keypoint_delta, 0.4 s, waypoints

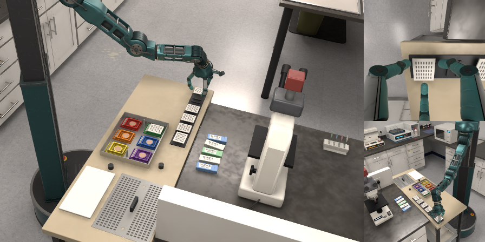R 190 1217 1612, -1 100 0, -72 -1 -69, 68, tips 0 -42 152, 37 21 152, -37 21 152. Base. Camera 2136, 5 66 75, 100 -8 0

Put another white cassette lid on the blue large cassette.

R500506500497500497503500503t500499500i500501500m500500500 B500500500
